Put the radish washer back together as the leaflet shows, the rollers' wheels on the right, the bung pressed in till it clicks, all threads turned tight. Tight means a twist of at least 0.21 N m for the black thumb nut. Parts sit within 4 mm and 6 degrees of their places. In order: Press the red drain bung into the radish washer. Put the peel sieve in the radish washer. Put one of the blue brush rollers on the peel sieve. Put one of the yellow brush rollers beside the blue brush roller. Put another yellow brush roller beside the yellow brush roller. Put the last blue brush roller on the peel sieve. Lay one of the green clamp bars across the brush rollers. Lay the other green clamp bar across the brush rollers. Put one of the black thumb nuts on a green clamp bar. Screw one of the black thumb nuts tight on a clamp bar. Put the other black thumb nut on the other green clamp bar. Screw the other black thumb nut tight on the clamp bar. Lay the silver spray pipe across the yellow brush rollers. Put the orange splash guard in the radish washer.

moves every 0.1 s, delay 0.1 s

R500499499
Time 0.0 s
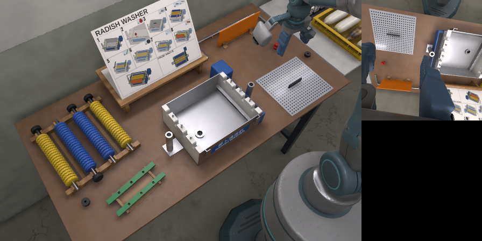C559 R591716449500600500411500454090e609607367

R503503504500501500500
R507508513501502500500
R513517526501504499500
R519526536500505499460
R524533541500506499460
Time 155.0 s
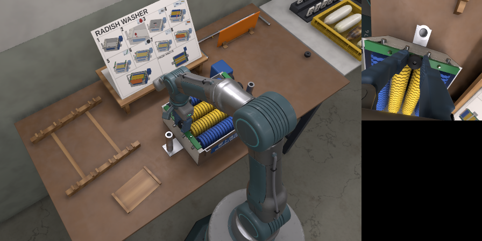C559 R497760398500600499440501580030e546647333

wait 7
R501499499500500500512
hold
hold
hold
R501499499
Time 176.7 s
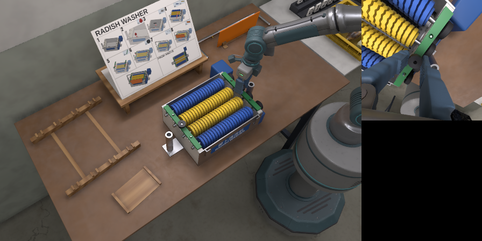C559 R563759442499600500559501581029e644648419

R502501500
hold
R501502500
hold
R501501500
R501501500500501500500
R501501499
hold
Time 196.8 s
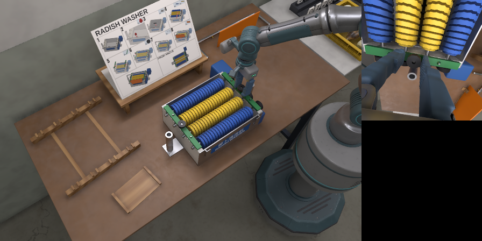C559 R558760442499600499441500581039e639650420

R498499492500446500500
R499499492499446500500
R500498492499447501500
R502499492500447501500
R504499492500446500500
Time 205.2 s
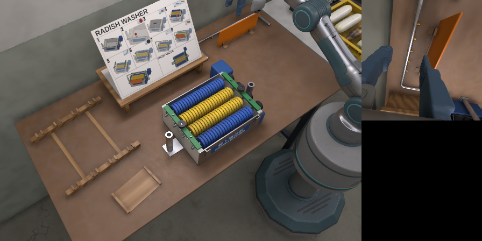C559 R567765560502600498559498419064e623700484

hold
R502509499499501500500
R503521499498502499500
R503532499498501499500
R503535499498500499500
R502535499497500498500
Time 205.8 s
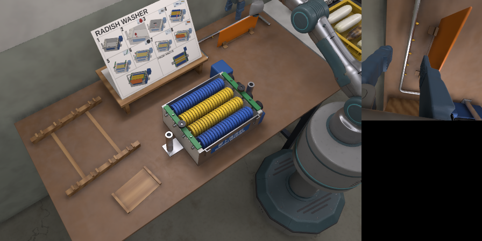C559 R568773560503600496558495419064e622703485

R502533499497500498500
R501529498497500498500
R502522497497500498500
R502517498498500498500
R502511498498500499487
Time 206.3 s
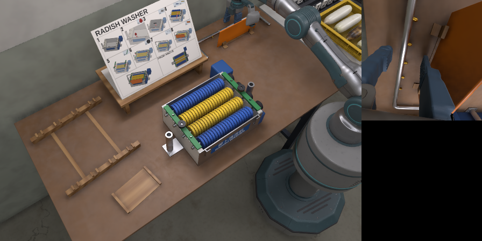C559 R568790560507599490558488419064e620715489

R501505498
R501502499
hold
hold
R502500498500500500487
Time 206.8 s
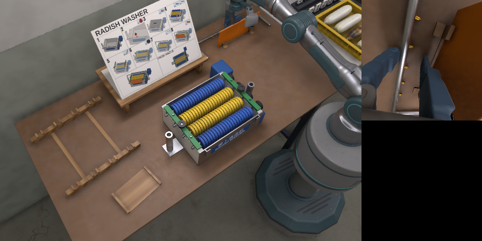C559 R568793560508599488557486419051e619721490

hold
hold
hold
R502498498500500500489
hold
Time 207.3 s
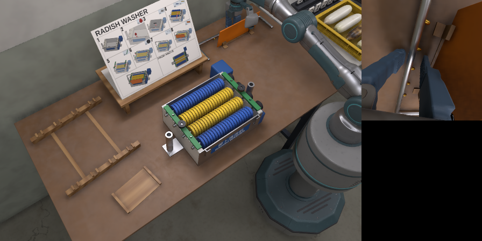C559 R568794560508599488557486419038e619721490

hold
hold
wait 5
R502499499
R503500499499500499500
R503502499
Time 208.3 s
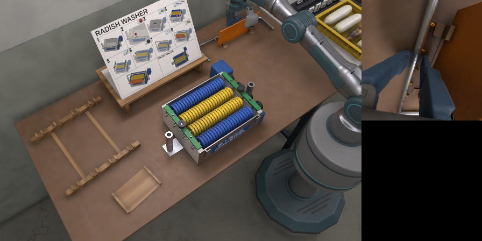C559 R568794560508599488557486419027e619721490

R503504499
R503503498
R502498498
hold
hold
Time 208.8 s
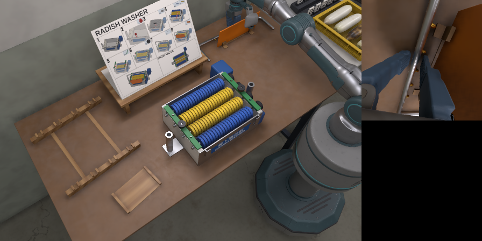C559 R568794560509599487557485419027e619724491

hold
hold
hold
R503499498
R503500498500500500473
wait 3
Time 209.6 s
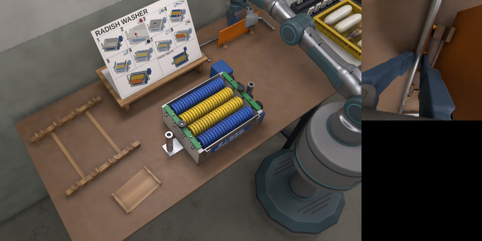C559 R569794560509599487557484419015e619725491

R501498498
R501495498
R502490497
R503482496
R503477496501500501500
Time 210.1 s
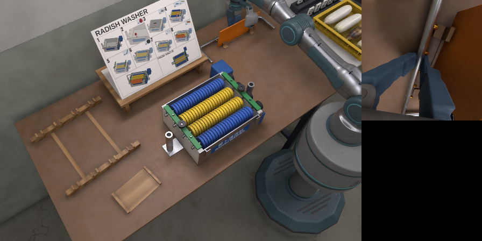C559 R569793560509599487557484419013e619725491

R503483497
R503491497
hold
hold
hold
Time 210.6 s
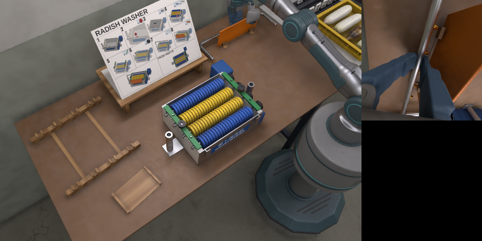C559 R569787560508599488557485419013e619719490

hold
hold
R502498497
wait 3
R502487498501500501500
R502475498502500502500
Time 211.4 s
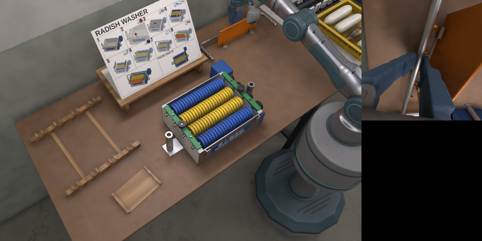C559 R569787560508599488557485419013e619718490

R503464498502500502500
R503463498502500502500
R503462497503500502500
R504462496503499502500
R510464490
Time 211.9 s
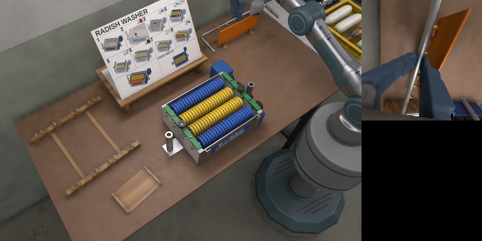C559 R570771559505600492558491419013e622706487

R518469484
R527476476499501500500
R532485470497500499500
R535495466497500498500
R535503465497500497500
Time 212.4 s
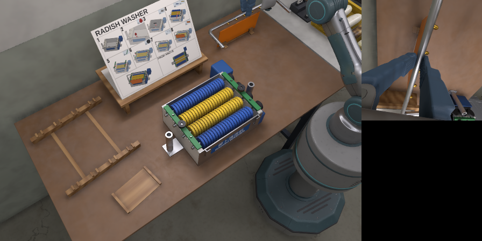C559 R580757550504600493558491419014e631683477

R534510464497500498500
R532515464497500498500
R530520466497500498500
R526525470
R520530477498500499500
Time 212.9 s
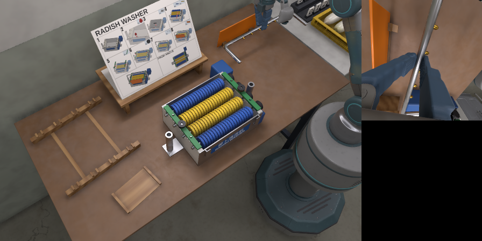C559 R597764532508599489558486420014e641666465

R514532483
R509534489
R506535492
R504531494
R503526496
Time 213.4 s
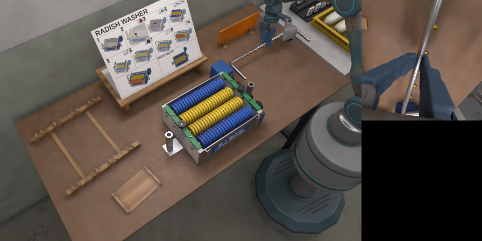C559 R604783524509599487558484420014e642666465

R502519497
R501514498
R500506499
hold
hold
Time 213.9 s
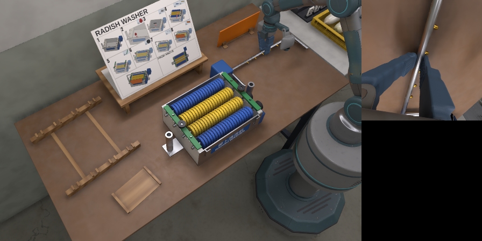C559 R605793523509599487558484420014e640670468

R501498500
hold
R500499500
R499499501
R500498501
hold
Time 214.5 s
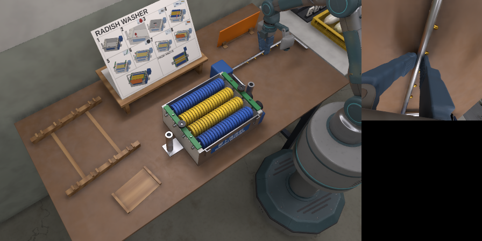C559 R605793523509599487558484420014e639670469

hold
hold
R500499499
R500500499
R500502499
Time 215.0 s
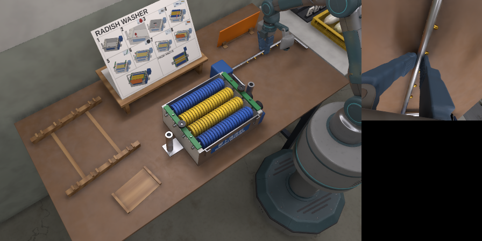C559 R605793523509599487558484420014e639670469

R501503500
R501504500
R501498499
hold
hold
hold
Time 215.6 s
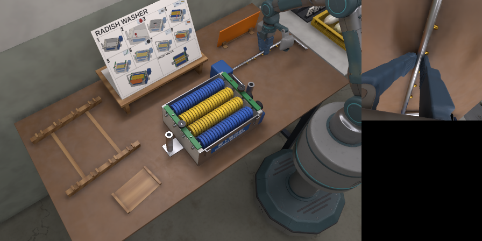C559 R605794523509599487558484420014e639670469

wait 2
R500498500500500500510
R500499500500500500504
hold
R501498499497500498500
R501496498492500494500
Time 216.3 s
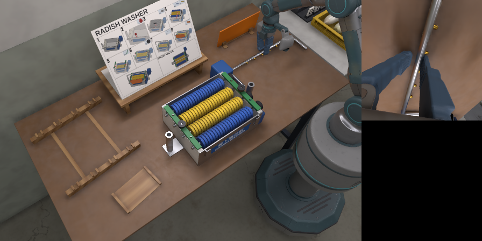C559 R605794523510599487558484420018e639671469

R501496498488500491500
R500497498486500491500
R501498498490500493500
R501498499495500497500
R501498499
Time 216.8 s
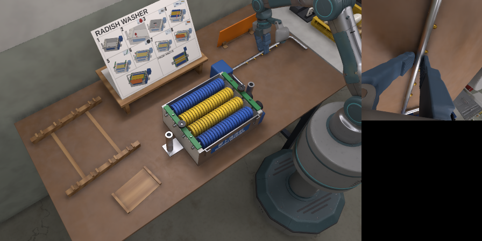C559 R605793523523592469554461425018e634680476

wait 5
R500499499
hold
hold
R501500499
R501501499
R501502499500500500482
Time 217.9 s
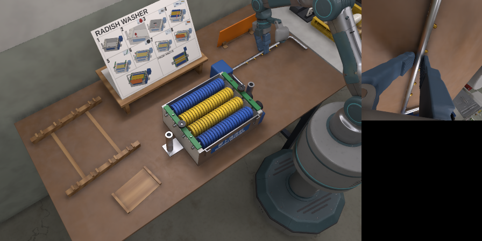C559 R605793523522592468554461425018e634681477

hold
hold
hold
R501500499
R501492498
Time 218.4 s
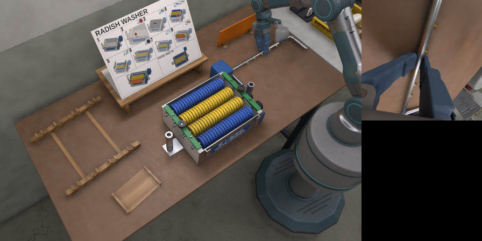C559 R605794523523592468554461425013e633681477

R502482499
R503471500501501501500
R505465501502502503500
R510459501505504510500
R515454500510507517500
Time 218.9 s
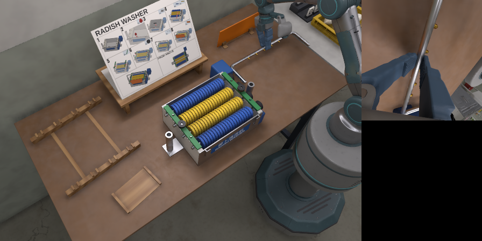C559 R606784523520593469554463424013e637675473

R510453492514508522500
R498456482518506524500
R483460472520504524500
R474463464521502522500
R467467459520501520500
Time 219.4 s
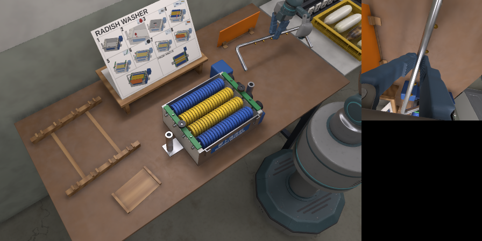C559 R606761517479598496551507414013e658651446

R464470457519499518500
R463472455518498516500
R463474454517498515500
R464475452516497514500
R466477454514497513500
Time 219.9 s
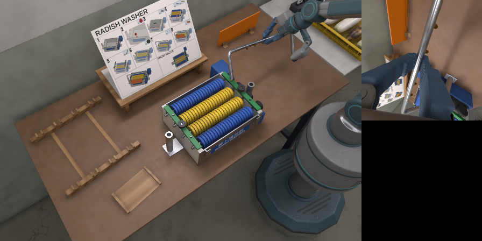C559 R588746494450582529541552425013e673643414

R476483467510497509500
R486489481505498505500
R490492489502499503500
R492493490502499502500
R494494490502499502500
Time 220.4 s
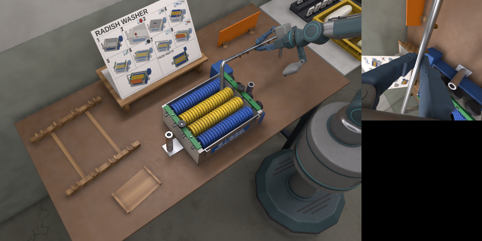C559 R578739479438568540534569436013e681643406

R494494489502499502500
R495495492502500502500
R498496496501500501500
hold
hold
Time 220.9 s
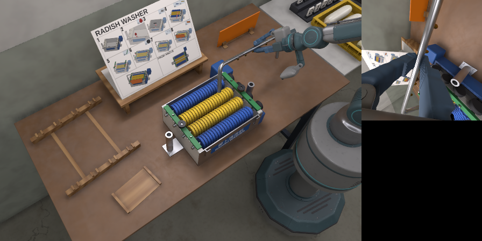C559 R575737476436564542533572439013e683643406

hold
hold
hold
hold
R500497498
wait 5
R501498499500500500500
hold
hold
hold
R500498498
hold
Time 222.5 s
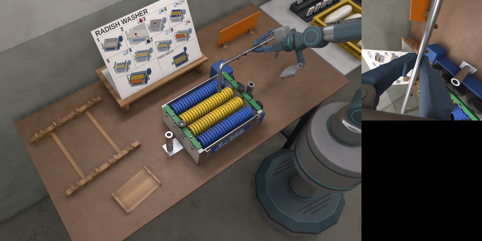C559 R575737476436564541533572439013e683643406

hold
R493493489503500503500
R485488479506500504500
R478484469508500505500
R473481463509500505500
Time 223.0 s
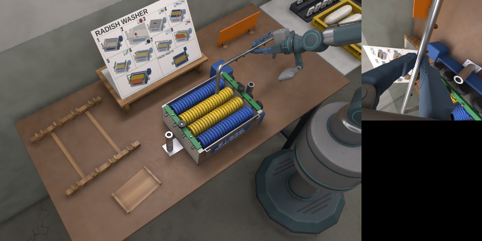C559 R572735472433560544530576442013e684643406

R468479458510500506500
R463480455510501505500
R461484453510503503500
R461488452509504501500
R463494452508505499500
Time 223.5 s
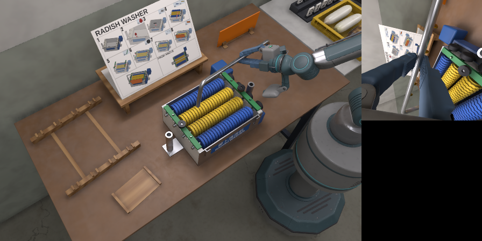C559 R554727450432546557522587456013e676642410

R465500453508506498500
R470505457508507497500
R476508464507507497500
R484509475505506497500
R491508485503504498500
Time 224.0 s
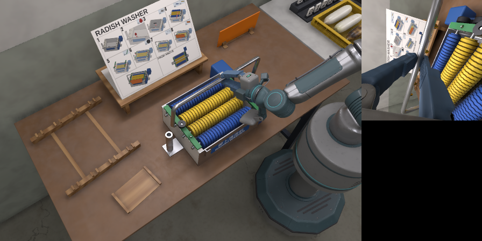C559 R537728426442540571522592467013e649647402

R497504493501502499500
R500500497
hold
hold
hold
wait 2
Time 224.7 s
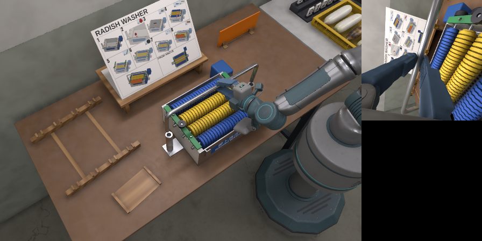C559 R534731421446539575523592468013e642649398

R502499501
hold
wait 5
R502499500
R503501499500500500500
R503503498499500499500
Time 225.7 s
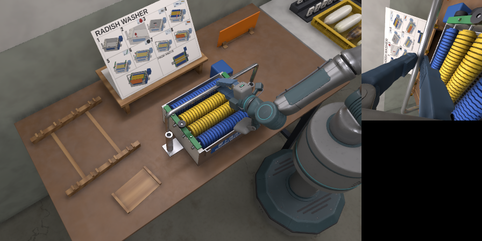C559 R534731422446539575523592468013e642649398

R503504498
R503504499500499499500
R502505499
R502504500500500500500
R501504500
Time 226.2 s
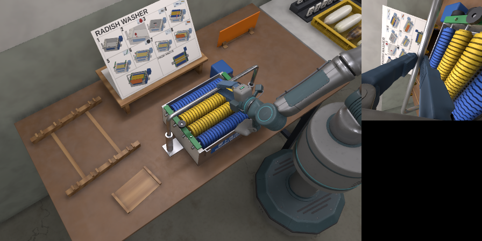C559 R535734421446540574525591468013e641650398

R501504500
R501504499
R502504500
R502504500
R501505500499500499500
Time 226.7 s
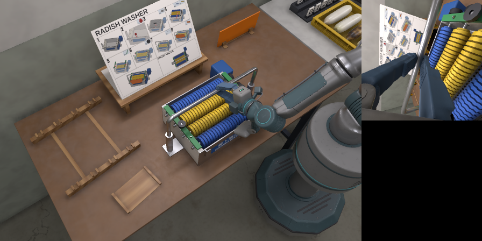C559 R535737422446541574524591468013e640650397

R501505500
R501504501
R501503500
R502504500
R502504500500500500500
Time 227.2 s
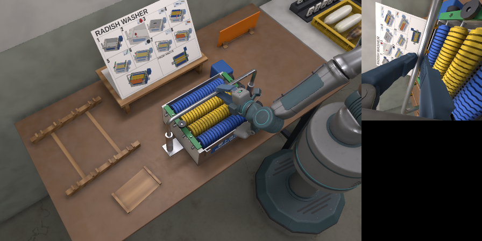C559 R535740422447542574525591467013e638651397

R501504501
R501504501499500499500
R501504500
hold
hold
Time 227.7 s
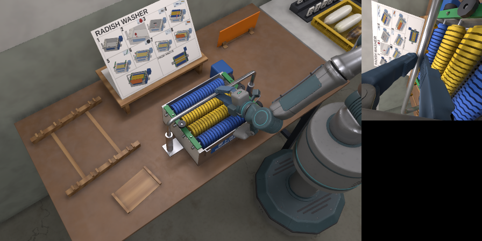C559 R535743422447543573526590465012e637652397

R501498500
hold
hold
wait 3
R502499499501500500515
hold
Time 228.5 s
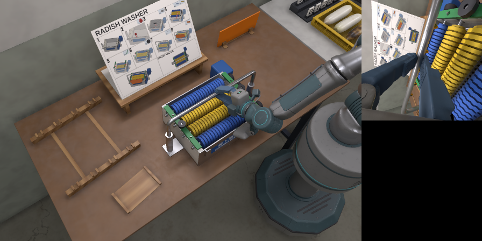C559 R535743422447543573526590465012e637651397

hold
hold
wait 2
R502498499
R504499496
R507498492
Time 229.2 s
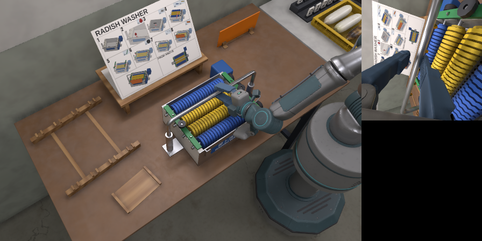C559 R535743422447543573526590466028e637652397

R510498488
R512495485
R513490483499500501500
R515481490494500507500
R516472504487500517500
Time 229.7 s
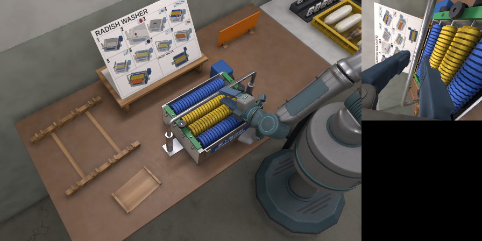C559 R540741415447543573525590466028e640650395

R517469519479500526500
R516472529471501530500
R516479534467503529500
R515487534465505526500
R514495533464507522500
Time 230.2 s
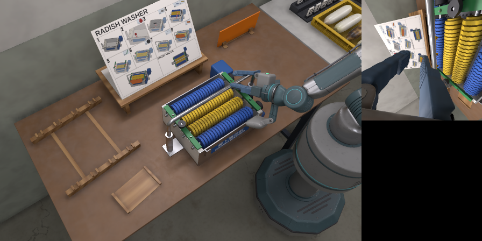C559 R547728426429543556488570430028e667643407

R512501533463509518500
R509506535463511514500
R506509537462513510500
R503509533467513507500
R501506524478510503500
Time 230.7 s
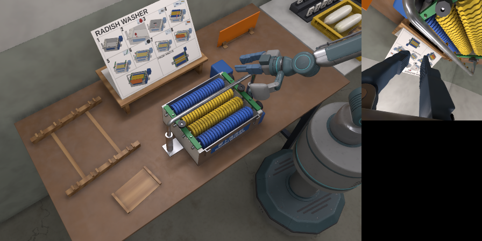C559 R552729445423552536459503409028e680642409

R500504516487507501500
R500503513490506501500
R501504514490506501500
R500503514489506501500
R500503514489505501500
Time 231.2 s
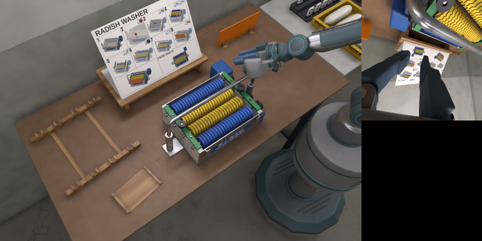C559 R551732455426560530447476419028e676642410

R500504518487507500500
R501507527483511499500
R500508535480514498500
R500509541478516497500
R501511549475519496500
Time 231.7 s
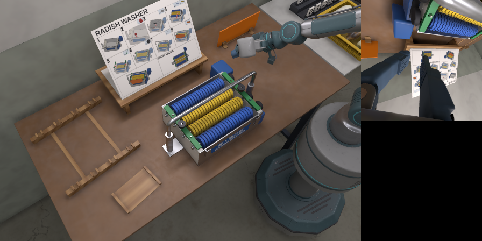C559 R550736468431568523435455438028e668643415

R503513557473522494500
R504514560474523493500
R507514560477524492500
R509514559479524491500
R512514559481525490500
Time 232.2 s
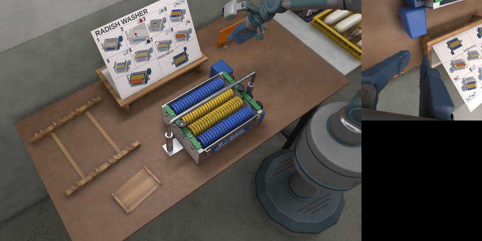C559 R551743497447584511415448493028e650649433

R514515559483526489500
R516515559485528487500
R518515558488531485500
R519513555491532483500
R517509545494530484500
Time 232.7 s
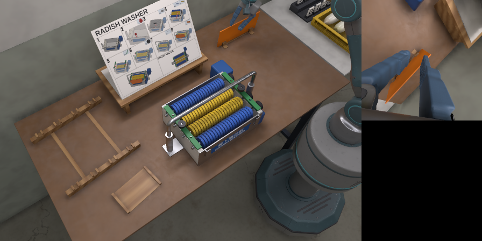C559 R558752529472596503417474549028e636664458

R513505534498526486500
R507501521500519490500
R503499511501512493500
hold
R501498500502501499500
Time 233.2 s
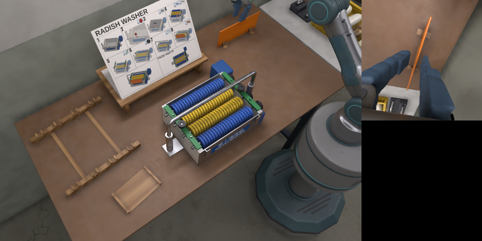C559 R563756546496600503441495581028e626680471

hold
hold
R500499499
hold
R500499498
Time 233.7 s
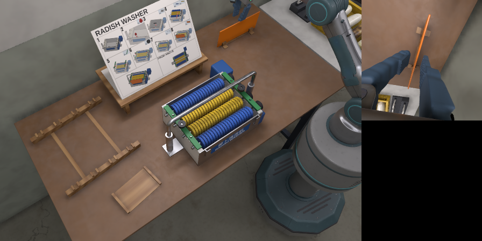C559 R563756547497600505442494581028e626680471

hold
hold
hold
R502509499
R502519499499500501500
